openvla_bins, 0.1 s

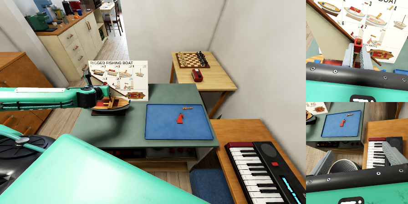R 531 127 222, -30 -7 95, 95 -7 30, 110. L -278 -92 684, -1 -36 93, 100 2 2, 15. Base. Head 23 48. Camera 687, 0 -67 -74

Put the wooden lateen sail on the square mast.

128 128 128 128 128 128 255 128 128 128 128 128 128 69 128 128 128 128 128
